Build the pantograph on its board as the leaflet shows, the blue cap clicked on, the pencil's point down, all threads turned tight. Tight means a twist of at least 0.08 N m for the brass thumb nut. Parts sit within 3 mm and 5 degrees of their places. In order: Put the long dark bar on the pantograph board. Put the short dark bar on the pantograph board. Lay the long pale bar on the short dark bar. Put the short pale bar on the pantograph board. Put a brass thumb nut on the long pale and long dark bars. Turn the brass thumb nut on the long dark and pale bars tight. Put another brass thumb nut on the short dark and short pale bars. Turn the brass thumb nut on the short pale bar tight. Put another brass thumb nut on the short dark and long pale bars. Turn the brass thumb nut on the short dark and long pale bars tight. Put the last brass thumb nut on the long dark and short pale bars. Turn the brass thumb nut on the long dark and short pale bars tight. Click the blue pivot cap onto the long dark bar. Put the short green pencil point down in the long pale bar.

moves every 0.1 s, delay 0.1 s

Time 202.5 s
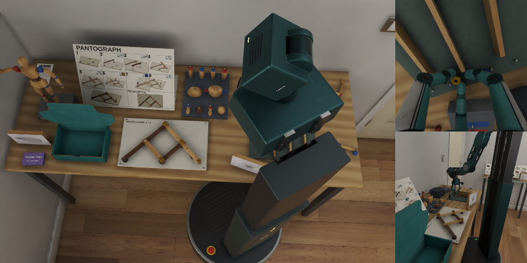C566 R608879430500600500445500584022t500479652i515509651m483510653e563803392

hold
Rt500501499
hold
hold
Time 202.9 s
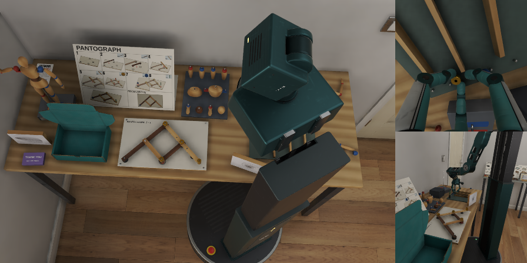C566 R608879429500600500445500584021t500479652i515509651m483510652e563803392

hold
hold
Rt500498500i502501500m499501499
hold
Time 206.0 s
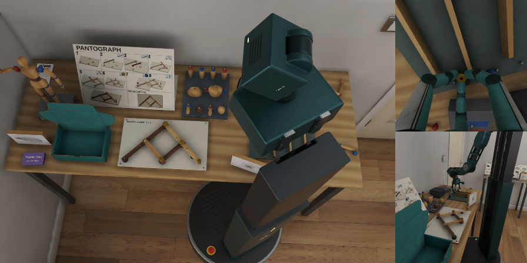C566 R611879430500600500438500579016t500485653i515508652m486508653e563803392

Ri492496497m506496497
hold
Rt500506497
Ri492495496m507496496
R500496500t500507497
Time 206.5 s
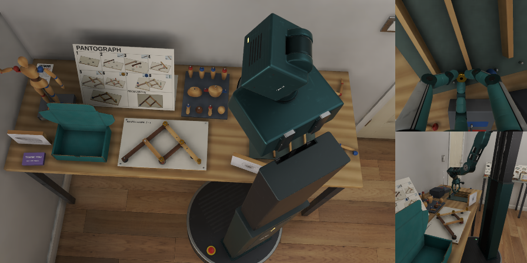C566 R611879430500600500438500579016t500484653i515508653m486508652e563803392

R500489500
R497481498500498499500
R490476495500494498500i491495495
R480475491500487497500m508496496
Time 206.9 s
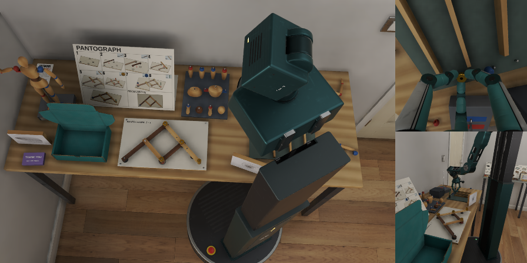C566 R611875429500600500438500578015t500485653i515508653m486508652e562803390

R468477487500481495500i491494495
R457479485499477493500
R449481486498475492500
R443482488498473492500
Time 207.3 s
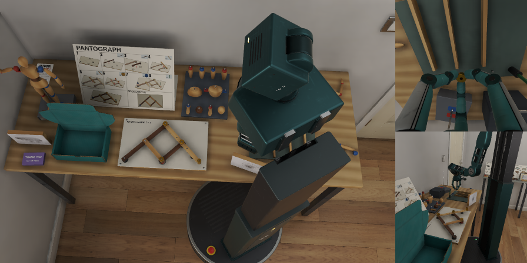C566 R599865425507600501421505562015t500484653i514508652m486508652e550808377

R439485491499473492500
R435487494499472494500
R433490498500471496500
R431492501501470498500
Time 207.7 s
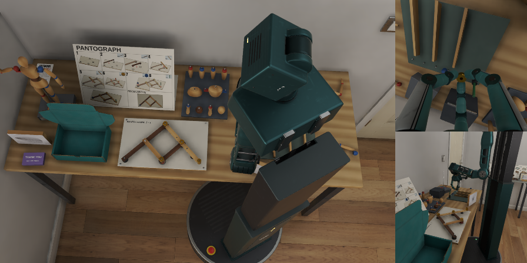C566 R575858421518598503405517528015t500484653i514508652m486508652e544809358

R430495503501469500500
R431497504502468501500
R430499504503466503500
R431501503503464504500
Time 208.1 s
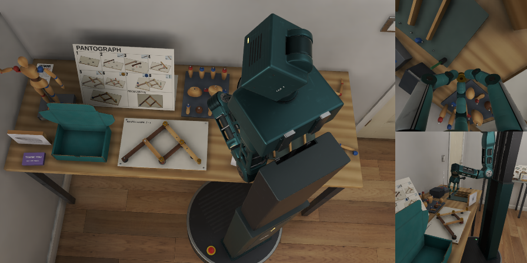C566 R547856422518597513403520486015t500484653i514508652m486508652e551808354

R431503501503462504500
R434504499503461503500
R435505497503461503500
R437506494502461502500
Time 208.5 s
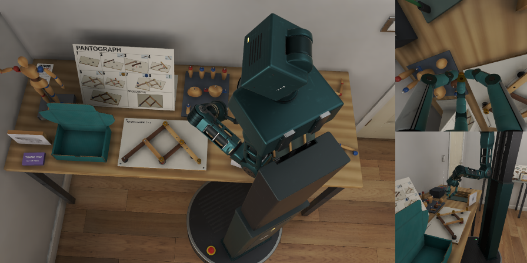C566 R520856422505597524422519441015t500484653i514508652m486508652e555808358

R440507491501461500500
R442507488500460499500
R443507487498461497500
R446507486497461496500
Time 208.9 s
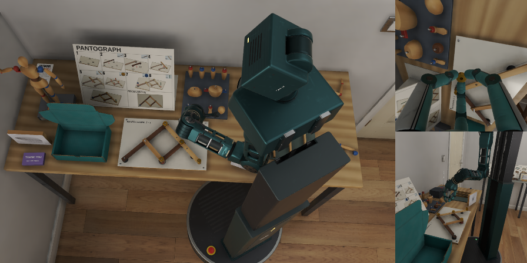C566 R495859419493597524464520409015t500484653i514508652m486508652e553808362

R447507485496461495500
R450507485495462494500
R451506486495462494500
R454506487495463494500
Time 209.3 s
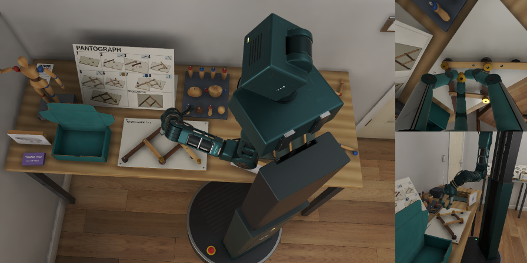C566 R474862412490599514518516403015t500484653i514508652m486508652e545809366

R457505489495464494500
R461505491496468494500
R466505494497472496500
R473505495497476497500
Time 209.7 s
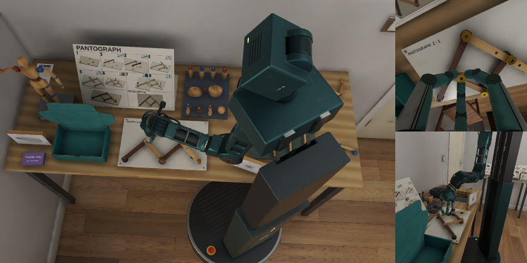C566 R457864407496600504563506423015t500484653i514508652m486508652e533808370

R479505497498480498500
R485506498499486498500
R492509499499493499500
R497508499
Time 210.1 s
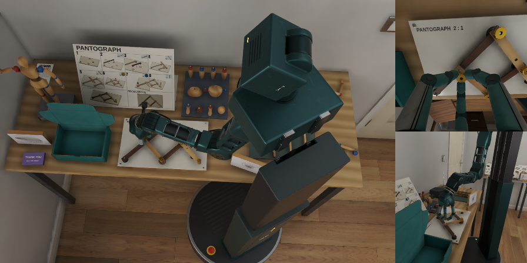C566 R448866406500600501583500444015t500484653i514508652m486508652e524806373

hold
Ri491494496
R501500500i491494496
Ri491494495
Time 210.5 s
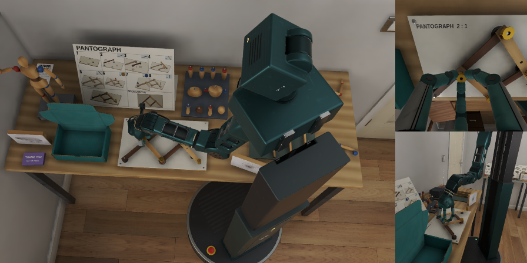C566 R447868406500600500584500445015t500484653i514508652m486508652e524806373

Ri491493495
Ri491493495
Ri492493495
Ri492493495
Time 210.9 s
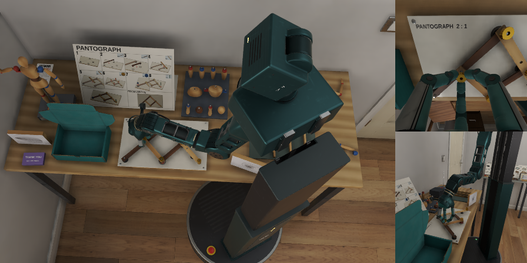C566 R447868406500600500584500445015t500484653i514508653m486508652e524806373

Ri492493495
Ri492493495
Ri492493495
R500501500i492493495
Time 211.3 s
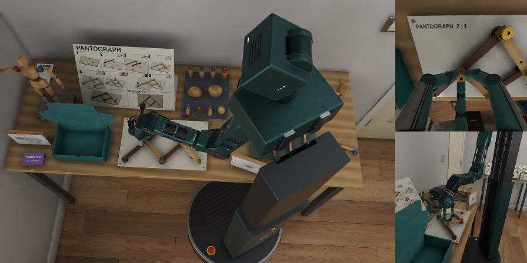C566 R447868406500600500584500445015t500484653i514508652m486508652e524806373

R500503500i492493496
R500504500i492493496
R500504500i492493496
R500504500i491493495
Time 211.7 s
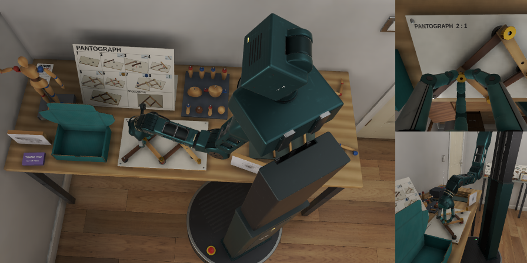C566 R447870406500600500584500445015t500484653i514508653m486508652e524806373

R500505500i491493495
R500505500i491493495
Ri491493495
R500501500i492493495
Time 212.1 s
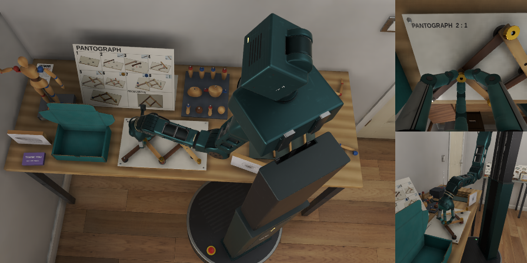C566 R447872406500600500584500445015t500484653i514508652m486508652e523806373

Ri492493495
Ri492493496
Ri492493496
R500500500500506500500i492493496
R500501500500517500500i491493495
R500501500500530500500i491493495
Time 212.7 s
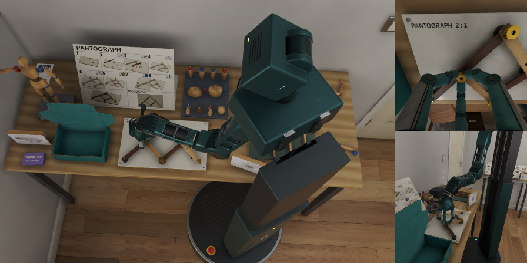C566 R447872405500600500582500443015t500484653i514508653m486508652e523806373

R500501500500543500500i492493495
R500501500500551500500i492493496
R500501500500555500500i492493496
R500501500500556500500i492493496
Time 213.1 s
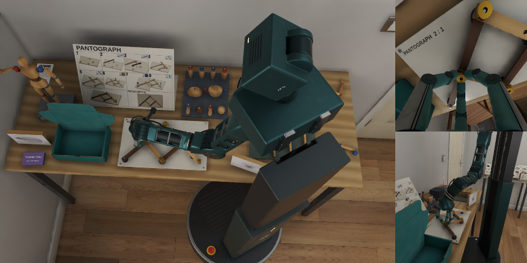C566 R447872406500600500540500408015t500485653i514508652m486508652e517804373

R500501500499557500500i492493496
R500501500499556500500i492493496
R500501500499556499500i492493496m507496497
R500501500499556499500i492493496
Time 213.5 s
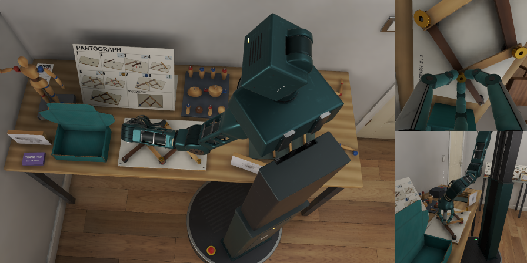C566 R447872406499600500462499407015t500485653i514508652m486508652e504798375

R500501500499556499500i492493496
R500500500500546499500i492493495
R500500500500525499500i492493495
Ri492493495
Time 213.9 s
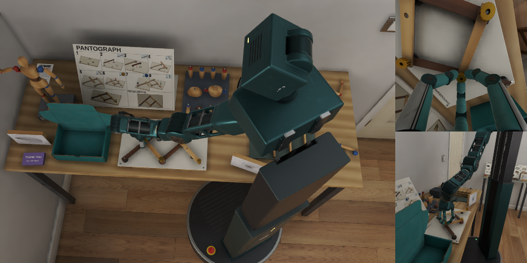C566 R447872406500600500409500457015t500485653i514508652m486508652e489787382

Ri492493495
R500500500500500501500i492493496
Ri492493496
R500501500i492493496
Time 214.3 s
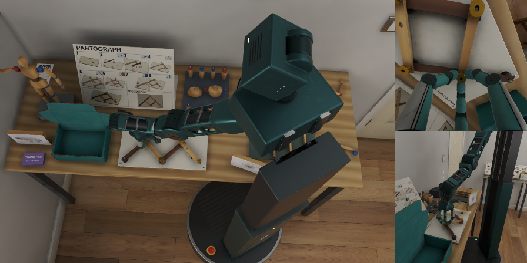C566 R447872406500600500407500464015t500485653i514508652m486508652e488785382

Rt500504498i495496497m504498498
R500499500500499500500t500501500i499500500m501500500
R500497500500498500500t500499500i501500500m499500500
R500494500500497500500t500498500i501501500m499501500
